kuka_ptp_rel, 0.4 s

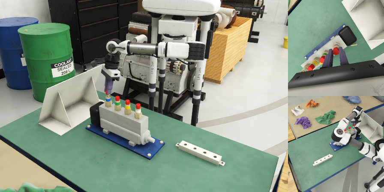R joints -31 108 82 116 78 80 -45, 643 -241 242, 15 -14 -98, -66 -75 1, 19. Torso joints 660. Base. Camera 1612 250 809, -83 -26 -48, -30 95 1

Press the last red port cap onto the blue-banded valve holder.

PTP_REL {A1 0.05, A2 -0.63, A3 1.20, A4 0.53, A5 1.15, A6 -0.86, A7 -0.34}
GRIP(0.0)
